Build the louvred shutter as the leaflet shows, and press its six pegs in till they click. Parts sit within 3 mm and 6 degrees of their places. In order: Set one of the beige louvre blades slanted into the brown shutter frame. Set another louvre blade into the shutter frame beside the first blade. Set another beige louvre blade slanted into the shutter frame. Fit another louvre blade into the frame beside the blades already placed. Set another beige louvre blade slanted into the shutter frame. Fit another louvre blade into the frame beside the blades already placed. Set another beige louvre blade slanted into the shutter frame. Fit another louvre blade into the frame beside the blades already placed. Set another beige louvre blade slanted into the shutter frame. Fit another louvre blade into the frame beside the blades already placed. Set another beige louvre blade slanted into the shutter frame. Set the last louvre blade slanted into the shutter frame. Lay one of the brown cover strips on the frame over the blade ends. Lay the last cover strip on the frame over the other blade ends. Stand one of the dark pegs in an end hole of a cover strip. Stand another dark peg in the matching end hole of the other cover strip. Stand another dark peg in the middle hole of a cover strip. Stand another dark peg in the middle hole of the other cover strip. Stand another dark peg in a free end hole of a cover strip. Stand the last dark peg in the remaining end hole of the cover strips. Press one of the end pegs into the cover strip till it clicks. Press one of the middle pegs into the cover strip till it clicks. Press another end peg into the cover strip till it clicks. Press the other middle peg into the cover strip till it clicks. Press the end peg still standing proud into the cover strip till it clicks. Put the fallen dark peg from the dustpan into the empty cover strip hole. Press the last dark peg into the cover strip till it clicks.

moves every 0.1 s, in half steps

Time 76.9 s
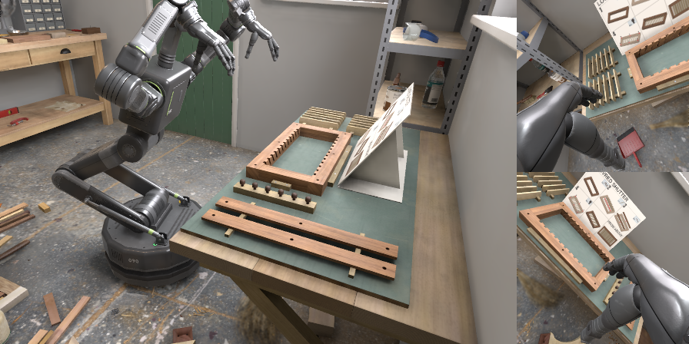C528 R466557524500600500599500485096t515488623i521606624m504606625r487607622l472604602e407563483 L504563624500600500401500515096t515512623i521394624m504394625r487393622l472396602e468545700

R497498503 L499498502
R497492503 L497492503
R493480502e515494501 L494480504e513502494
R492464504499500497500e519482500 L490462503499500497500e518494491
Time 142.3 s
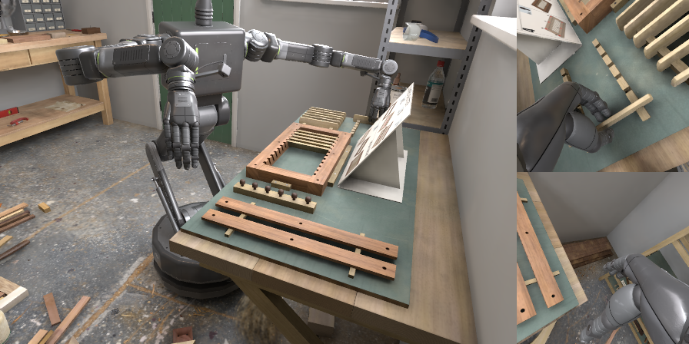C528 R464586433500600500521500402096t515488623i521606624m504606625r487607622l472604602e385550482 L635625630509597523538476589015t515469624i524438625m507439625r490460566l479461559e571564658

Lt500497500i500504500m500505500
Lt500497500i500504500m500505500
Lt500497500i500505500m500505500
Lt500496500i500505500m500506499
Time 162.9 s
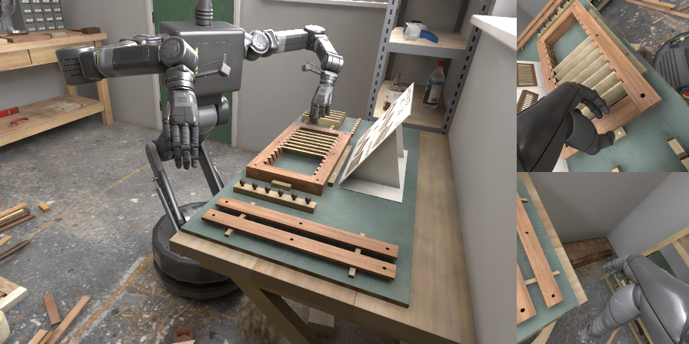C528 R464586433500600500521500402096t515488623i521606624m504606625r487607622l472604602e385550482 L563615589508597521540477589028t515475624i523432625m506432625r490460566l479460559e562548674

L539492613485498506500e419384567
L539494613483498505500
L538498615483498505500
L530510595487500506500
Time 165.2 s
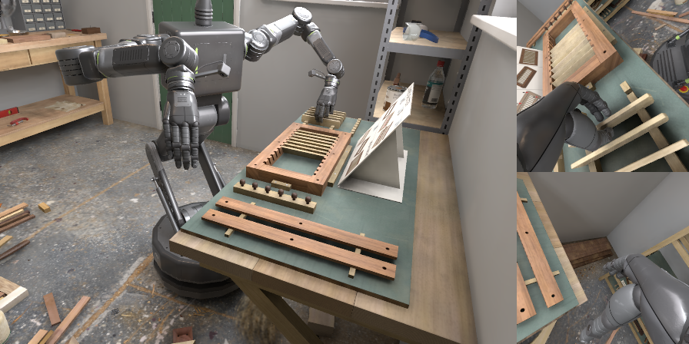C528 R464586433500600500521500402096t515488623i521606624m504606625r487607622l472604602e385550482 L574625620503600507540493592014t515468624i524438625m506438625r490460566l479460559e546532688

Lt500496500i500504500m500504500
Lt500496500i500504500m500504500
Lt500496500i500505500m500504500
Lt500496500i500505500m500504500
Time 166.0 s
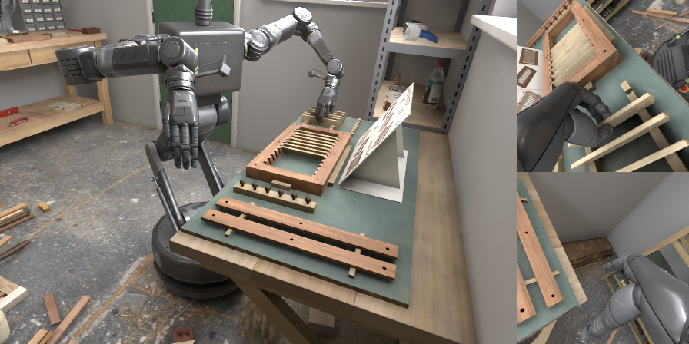C528 R464586433500600500521500402096t515488623i521606624m504606625r487607622l472604602e385550482 L574625620503600507540493592001t515462624i523445625m507445625r490460565l479460558e546532688

L498474499t506459475r500500497
L498448495i496521489m498519488r500500497l501500498
L493430478r500500497l501499498
L484428454505500498500m498520488r500500497l500499498
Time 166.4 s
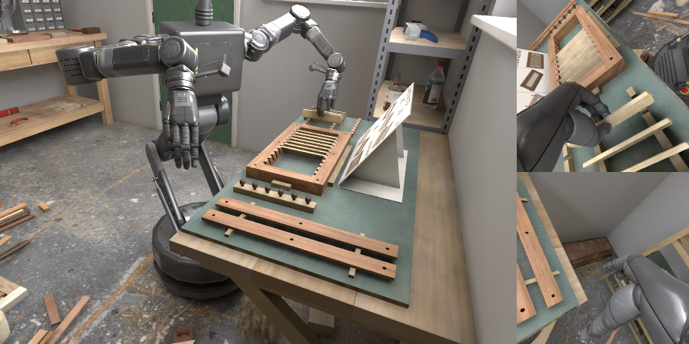C528 R464586433500600500521500402096t515488623i521606624m504606625r487607622l472604602e385550482 L573617618503600506540493592000t514460623i522444625m506445624r490460561l479460555e544530689

L473452425510500495500
L466480403511500493500i497522489r500499497l500500498
L463496394511500493500
L461498391511502493500l500499498
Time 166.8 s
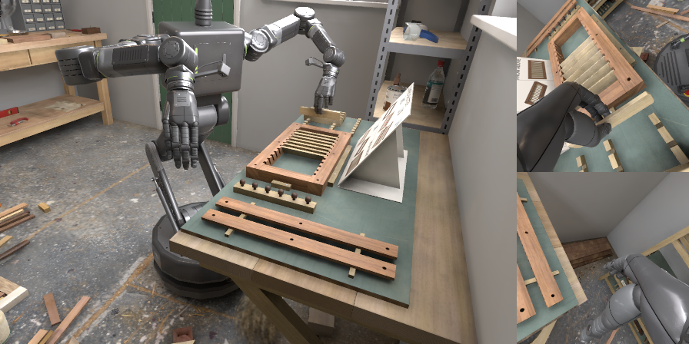C528 R464586433500600500520500402096t515488623i521606624m504606625r487607622l472604602e385550482 L567611600508599514540484590000t514460623i524445625m506445625r491459558l479459553e552532682

L463498394511502493500r499499499
L464498396511500493500
L465498399511498493500
L465496399511498493500r500499499l500500499
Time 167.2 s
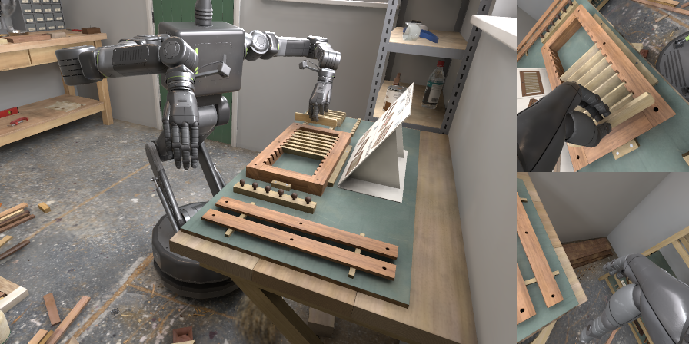C528 R464586433500600500521500402096t515488623i521606624m504606625r487607622l472604602e385550482 L560611579512597522539475588000t514460623i524445625m506445625r490458557l478458552e567562665

L465496395511500493500
L461496393511502491500
L459496393511502491500
L458496395511502491500
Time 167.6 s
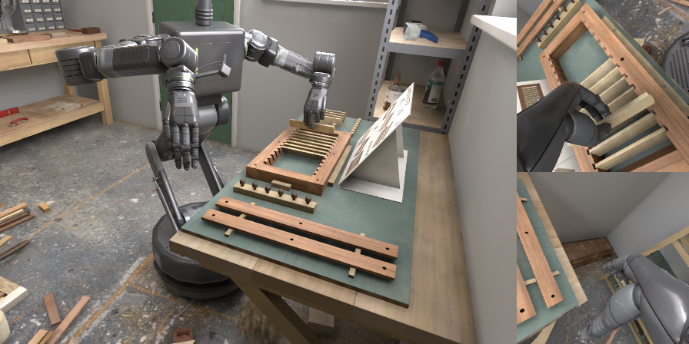C528 R464586432500600500521500402096t515488623i521606624m504606625r487607622l472604602e385550482 L554610560516594529538467586000t514460623i524445625m506445625r490457556l478458551e572583633

L458498395511502491500
L460498395511502493500e486492364
L460498395511502493500e483470373
L462496396511502491500e472468378
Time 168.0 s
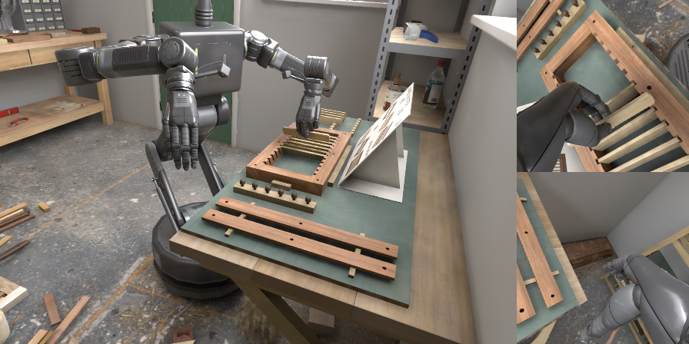C528 R464586432500600500520500402096t515488623i521606624m504606625r487607622l472604602e384550482 L545610535522589539537456582000t514460623i524445625m506445625r490457556l478458551e569582604

L463498398509502493500
L465502401509502493500
L476514430506502494500
L492526468503502497500
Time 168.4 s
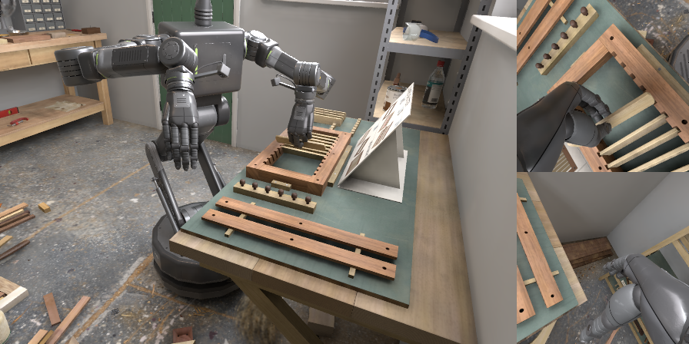C528 R464586432500600500520500402096t515488623i521606624m504606625r487607622l472604602e384550482 L538611516528585545535447578000t514460623i524445625m506445625r490457556l478458551e560578582

L503524497
L503510503500500500500
hold
L499498502
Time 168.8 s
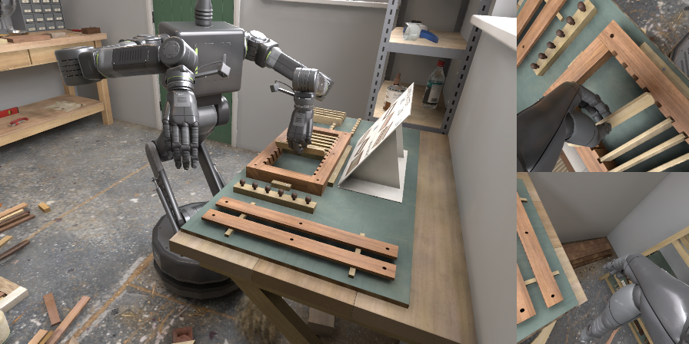C528 R464586432500600500521500402096t515488623i521606624m504606625r487607622l472604602e384550482 L539614515528584546535446577000t514460623i524445625m506445625r490457556l478458551e559579581

hold
hold
hold
L502498507
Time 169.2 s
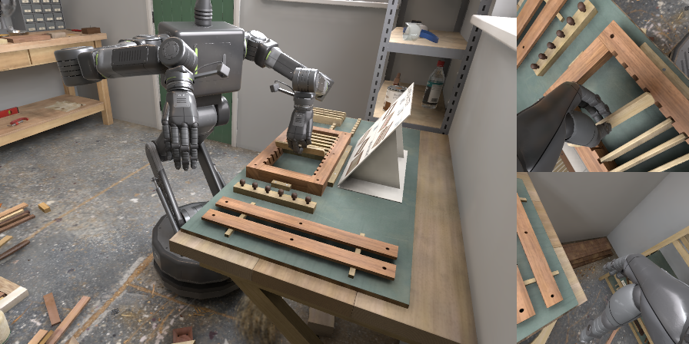C528 R464586432500600500520500402096t515488623i521606624m504606625r487607622l472604602e384550482 L538614515528584546535446577000t514460623i524445625m506445625r490457556l478458551e559579581

hold
hold
hold
L502500505500498500500
L505504510498496499500
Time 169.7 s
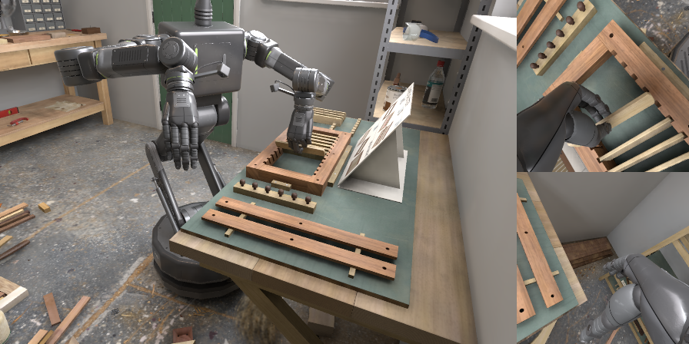C528 R464586432500600500521500402096t515488623i521606624m504606625r487607622l472604602e384550482 L539614515528584546535446577000t514460623i524445625m506445625r490457556l478458551e559579582

L506510513
L506514513
L504516514t507461477m499521487r500499500
L504516514
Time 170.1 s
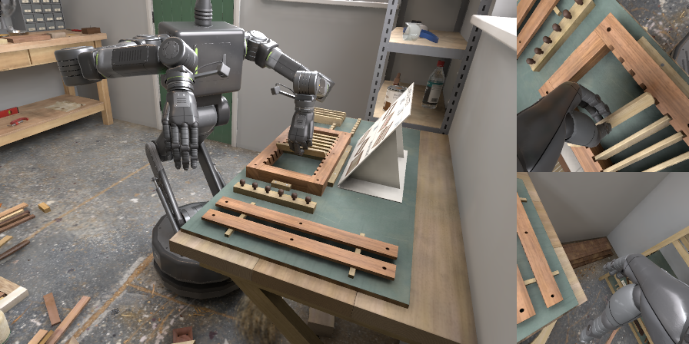C528 R464586432500600500521500402096t515488623i521606624m504606625r487607622l472604602e384550482 L540617518528585546533447578000t515460623i524445625m506445625r490457556l478458551e560581585

L502512511502500501500
L501508509501498503500
L501506509502496505500
L504508508504494508500
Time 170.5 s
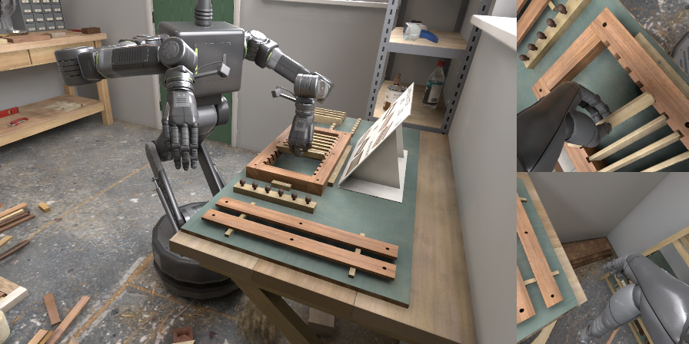C528 R464586432500600500521500402096t515488623i521606624m504606625r487607622l472604602e384550482 L540620519526584547533447578000t515460623i524445625m506445625r490457556l478458551e561583586

L507512511504494508500
L508518513502496507500
L509520518
L507520517
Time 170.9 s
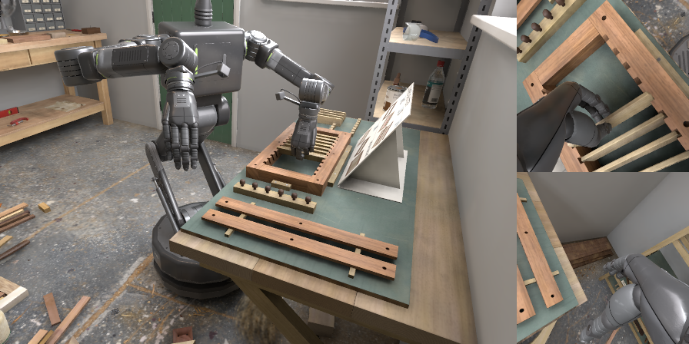C528 R464586432500600500521500402096t515488623i521606624m504606625r487607622l472604602e384550482 L541623522520585549533447578000t515460623i524445625m506445625r490457556l478458551e561585589

L504512512
hold
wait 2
Lt503479491i497512495m500511494
Lt501500500i500501500m500501500
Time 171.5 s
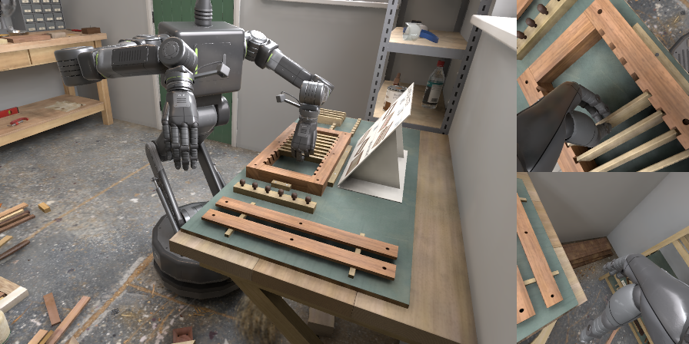C528 R464586432500600500520500402096t515488623i521606624m504606625r487607622l472604602e384550482 L542625523520585549533447578001t515460623i524445625m506444625r490457556l478458551e561586590

Lt500501500i500499500m499499500
Lt500501500i500499500m499499500
Lt500501499i500498499m500498499
Lt500502499i500498499m500498499
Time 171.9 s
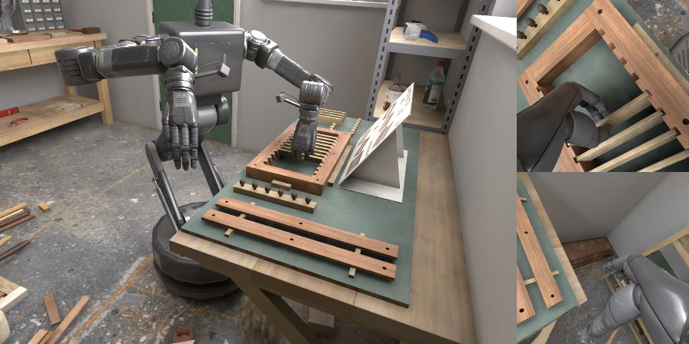C528 R464586432500600500521500402096t515488623i521606624m504606625r487607622l472604602e384550482 L542625523520585549533447578006t515463624i524442625m506442625r490457556l478458551e561585590

Lt500510500i500491500m500491500r500502503l500501503
Lt500512501i500489501m500489501r500501503
Lt500509501i500492501m500493501r500502506l501502506
Ll501500504
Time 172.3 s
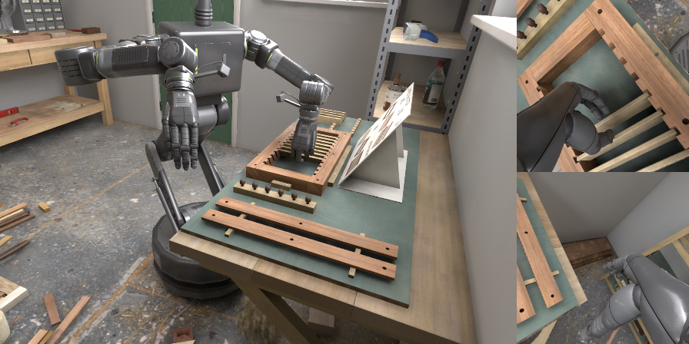C528 R464586432500600500521500402096t515488623i521606624m504606625r487607622l472604602e384550482 L542625523520585549533447578025t515472624i524432626m506432625r490458560l478460554e561585590

Ll500500503
Lt500503501r500500502l500500502
Lr500500502
Lt500503501r500500502
L499488497r500500502l501500501
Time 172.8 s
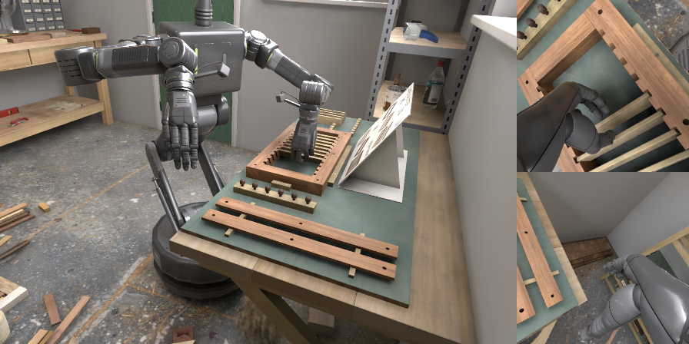C528 R464586432500600500521500402096t515488623i521606624m504606625r487607622l472604602e384550482 L542625523520585549533447578026t515473624i524431626m506432625r490459564l478460558e561585590

L494468487t500504501
L497452501496500501500t500502500r500501501
L510452537493500502500t500500499l500501501
L524464576490500505500
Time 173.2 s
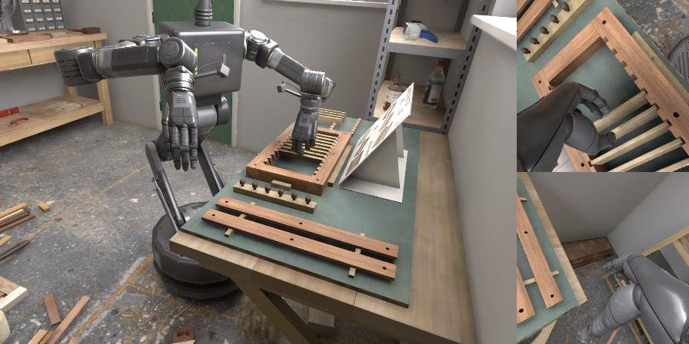C528 R464586432500600500521500402096t515488623i521606624m504606625r487607622l472604602e384550482 L542617526520586546534450579029t515476624i524431626m506432625r490460566l479461559e563583591

L533480600487500506500t500499500
L537492608487500506500
L537496608487500506500e531492631
L535496607489500507500
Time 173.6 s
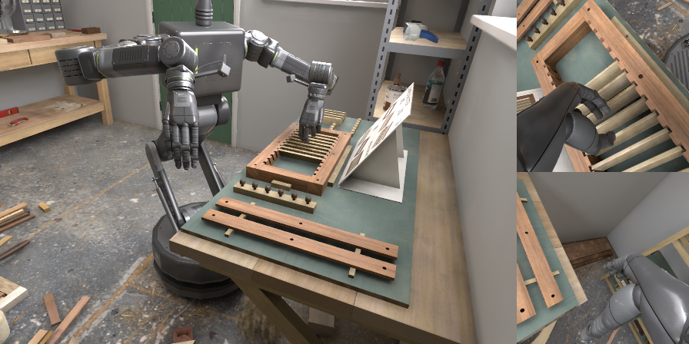C528 R464586432500600500521500402096t515488623i521606624m504606625r487607622l472604602e384550482 L550615547516591538536459584028t515475625i524431626m506432625r490460566l479461560e571583616

L536496610490500505500
L536496610488500504500
L536496610487500506500
L536496610489500507500
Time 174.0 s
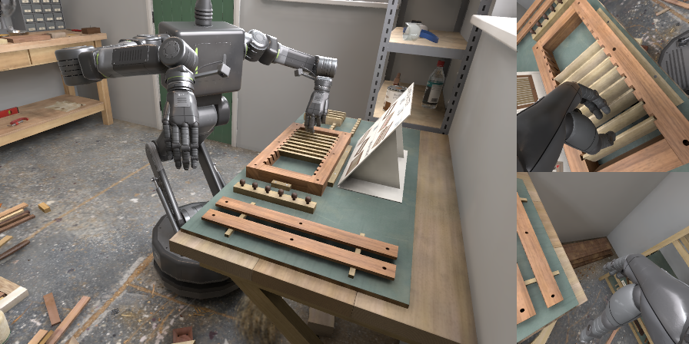C528 R464586432500600500521500402096t515488623i521606624m504606625r487607622l472604602e384550482 L557615569512595529538468587028t515475625i524431626m506432625r490460566l479461560e572575647

L536498610489500507500
L535498607489500507500
L535496607488500504500
L535494605488498504500e432352580
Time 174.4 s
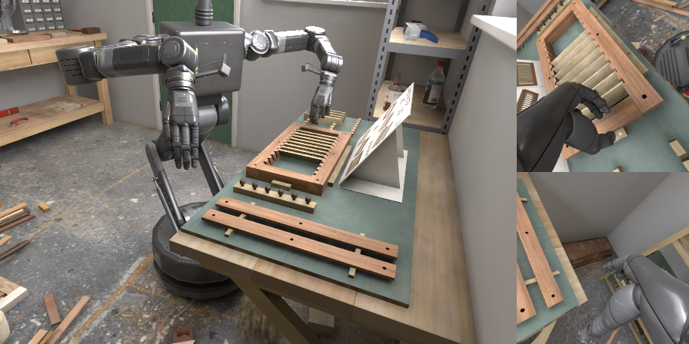C528 R464586433500600500521500402096t515488623i521606624m504606625r487607622l472604602e385550482 L564615591509597521539477589028t515475625i524431626m506432625r490460566l479461560e563549673

L539494609488498504500
L539494609487498506500
L537496608487500506500
L535498605488500504500
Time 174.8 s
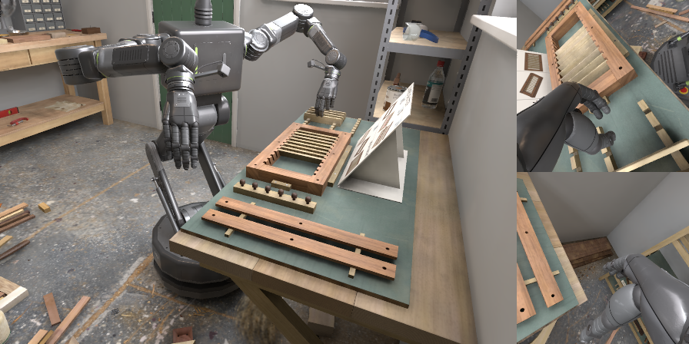C528 R464586433500600500521500402096t515488623i521606624m504606625r487607622l472604602e384550482 L572614613505599512538487591028t515475625i524431626m506432625r490460566l479461560e548529685

L534502603488502504500
L527512586490502505500
L516528552
L505530521
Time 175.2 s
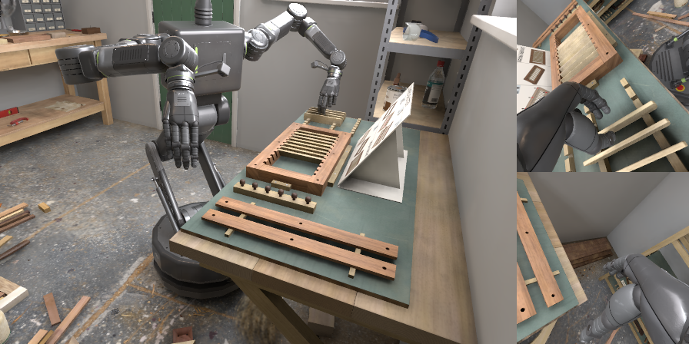C528 R464586433500600500521500402096t515488623i521606624m504606625r487607622l472604602e385550482 L577618628502600506539494592028t515475625i524431626m506432625r490460566l479461560e541528691

hold
L501502498
L499498497500500500500
L498498499
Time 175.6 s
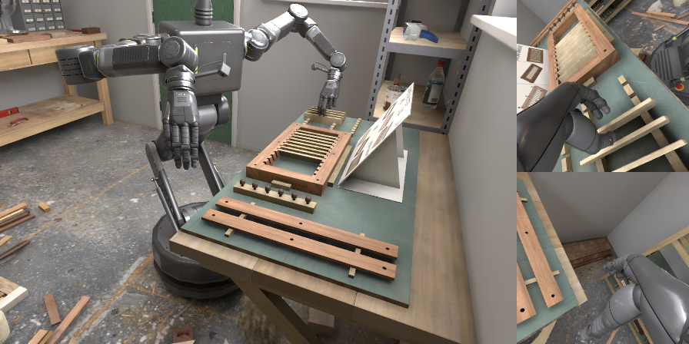C528 R464586433500600500521500402096t515488623i521606624m504606625r487607622l472604602e385550482 L577619628502600506539493592028t515475625i524431626m506432625r490460566l479461560e542529690

hold
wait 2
L499498497
L498498495
hold
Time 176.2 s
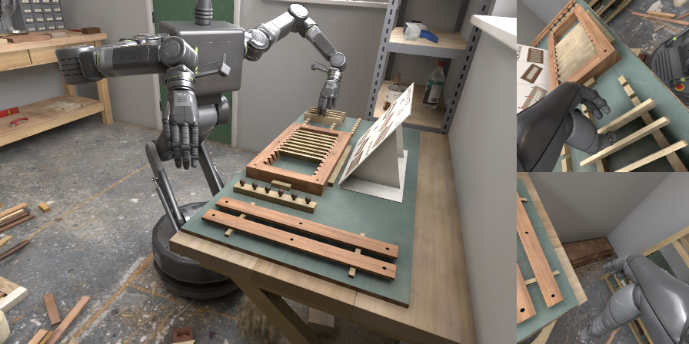C528 R464586433500600500521500402096t515488623i521606624m504606625r487607622l472604602e385550482 L577619628502600506539493592028t515475625i524431626m506432625r490460566l479461560e542529690

L499498497
hold
hold
L500510500t500494500i499506500m500505500
L500522500
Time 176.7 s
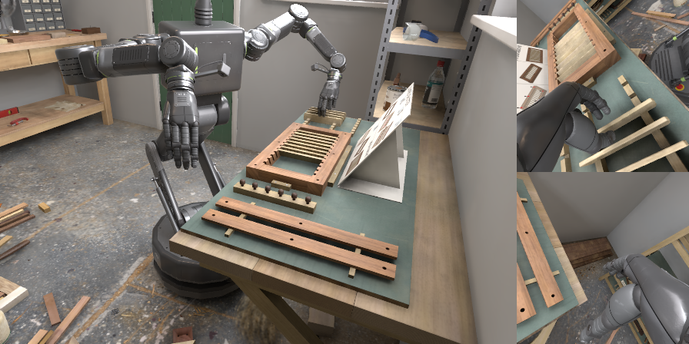C528 R464586433500600500521500402096t515488623i521606624m504606625r487607622l472604602e385550482 L577621628502600506539493592023t515472625i524434626m506435626r490460566l479461560e542530690

L500528500t500494500i500507500m500505500
L500526500501500498500t500494500i500506500m500505500
L498516499t500495500i500506500m500505500
L498504499t500495500i500507500m500505500
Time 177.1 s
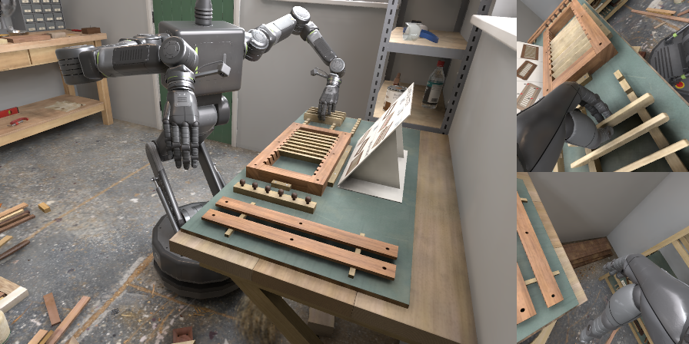C528 R464586433500600500521500402096t515488623i521606624m504606625r487607622l472604602e385550482 L577626628503600507539493592009t515465625i524442626m506441626r490460566l479461560e544532689

Lt500494500i500507500m500506500
Lt500494500i500507500m500505500
Lt500499500i500502499m500506500
Lt501489496i498508497m500504497l500500499
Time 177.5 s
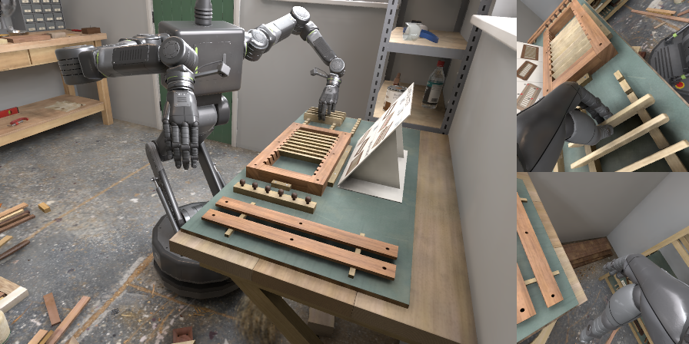C528 R464586433500600500520500402096t515488623i521606624m504606625r487607622l472604602e385550482 L577625628503600507539493592004t515465626i524445626m506445627r490460566l479461560e544532689

Lt503472487i496515493m499511493r500499498l500499498
Lt506457475i494522489m499518488r500500497l501500497
Lt506456473i493525487m499520487r500500497l501499497
L500494500r500500497
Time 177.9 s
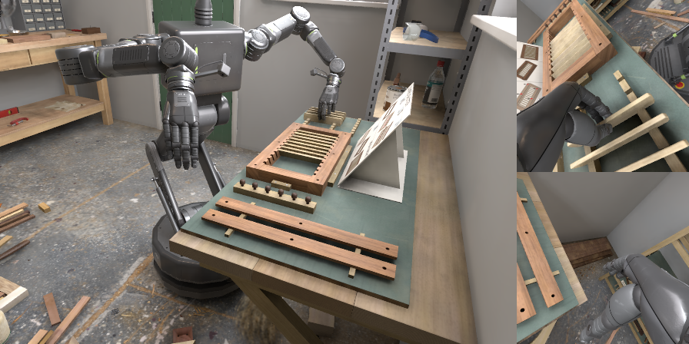C528 R464586433500600500521500402096t515488623i521606624m504606625r487607622l472604602e385550482 L577625628503600507539493592000t515461624i524446626m505446625r490460563l479460556e544532689

L500472500r500500497l501500498
L498446495r500500497l500500498
L490430475503500499500r500500497l500500498
L482430449505500498500
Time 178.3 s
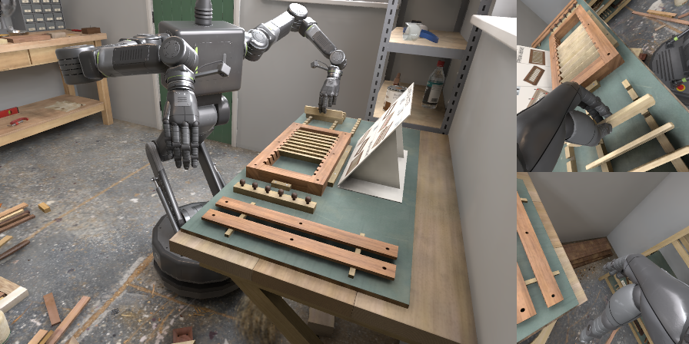C528 R464586433500600500521500402096t515488623i521606624m504606625r487607622l472604602e385550482 L576615625503600508539492592000t515461624i524446626m505445625r490460559l479460554e541528691

L471452420508502494500r500499497l500499498
L463480398509502493500
L460496389510502495500
L460498389510500495500t507458474r499499499l500499499
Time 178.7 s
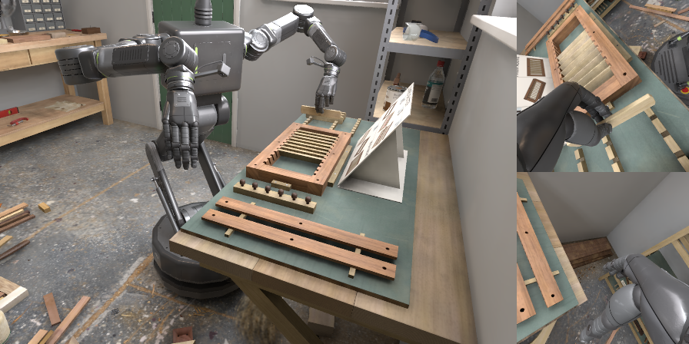C528 R464586433500600500520500402096t515488623i521606624m504606625r487607622l472604602e385550482 L570611607507599514540484590000t515461624i524446626m505445625r491459557l479459552e549529685

L460498391511500493500
L458498390509502493500
L462498396508500494500r500498499l500500499
L465496399508498494500
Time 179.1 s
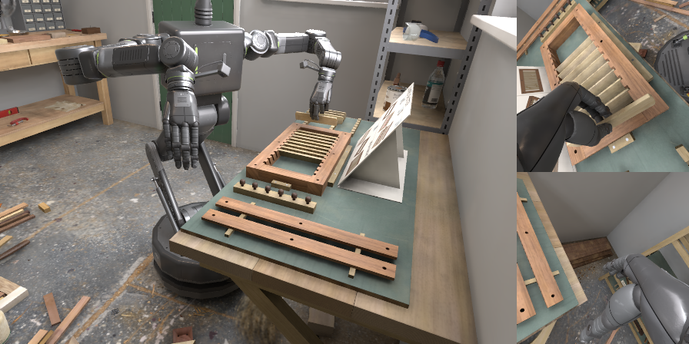C528 R464586433500600500521500402096t515488623i521606624m504606625r487607622l472604602e385550482 L561611583512597522540475588000t515461624i524446626m505445625r490458556l478458551e564551672

L466496397509498493500e549660371
L461496391509500493500e537626345
L458496388511502491500e523590335
L456496389511502493500
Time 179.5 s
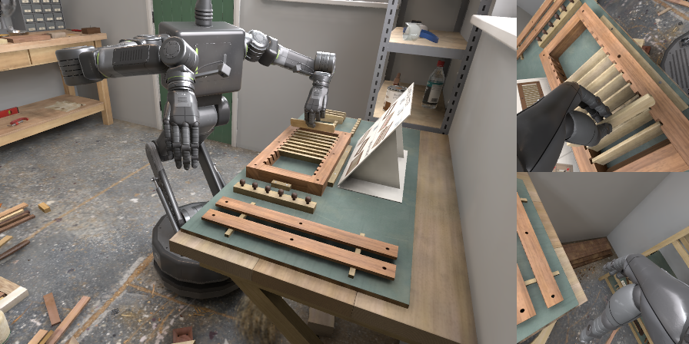C528 R464586432500600500521500402096t515488623i521606624m504606625r487607622l472604602e385550482 L554610560517594529538467586000t515461624i524446626m505445625r490457556l478459551e572579642

L457498392511502493500
L457498392511502493500
L459498393509502493500
L459498393509502493500e474490368
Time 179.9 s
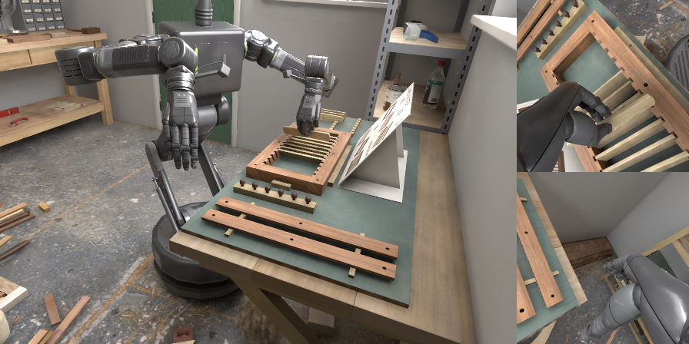C528 R464586432500600500520500402096t515488623i521606624m504606625r487607622l472604602e384550482 L545610538521591536537458583000t515461624i524446626m505445625r490457556l478459551e570584610

L458498395509502493500e472468378
L459496393509502493500e463464381
L461498393509500493500
L461502398508502494500
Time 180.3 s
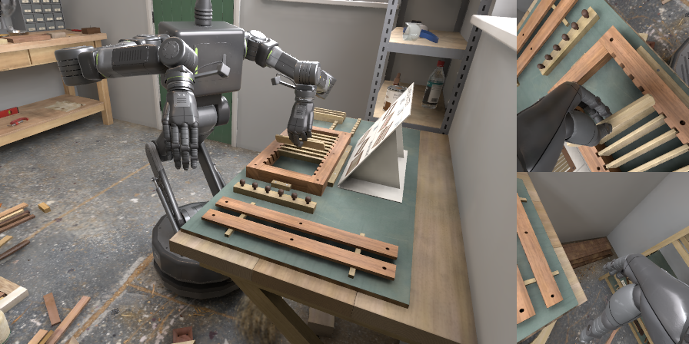C528 R464586432500600500520500402096t515488623i521606624m504606625r487607622l472604602e384550482 L537610515526586544535449579000t515461624i524446626m505445625r490457556l478459551e561578585

L476512428506502496500
L493526466503502497500
L502524494501500498500
L503510503
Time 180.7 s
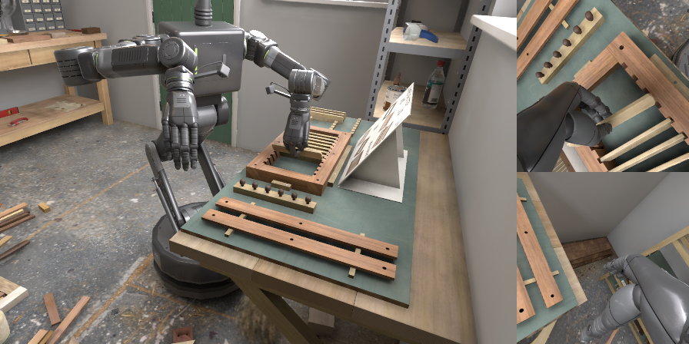C528 R464586432500600500521500402096t515488623i521606624m504606625r487607622l472604602e384550482 L535614508529584546535446577000t515461624i524446626m505445625r490457556l478459551e554577575

hold
hold
hold
Li493526486m499520488
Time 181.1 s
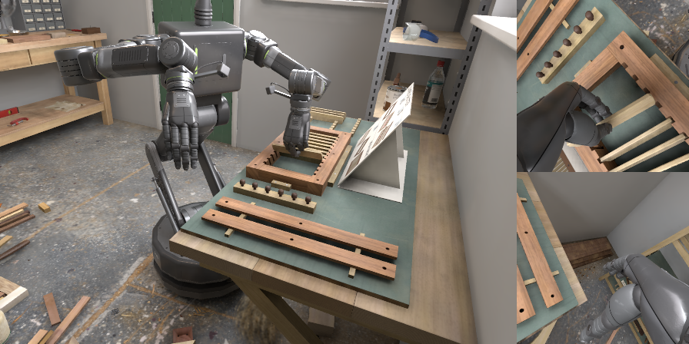C528 R464586432500600500521500402096t515488623i521606624m504606625r487607622l472604602e384550482 L535614508528584546535447577000t515461624i524446626m506445625r490457556l478459551e555577575

hold
L502498507
hold
hold
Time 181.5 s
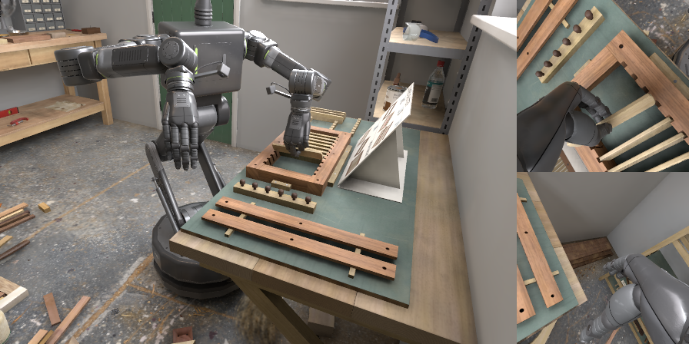C528 R464586432500600500520500402096t515488623i521606624m504606625r487607622l472604602e384550482 L536614508528584546535447577000t515461624i524446626m506445625r490457556l478459551e555577576

hold
L501500504502498501500
L501502504503496499500
L501504504503496497500
L502504505503496497500
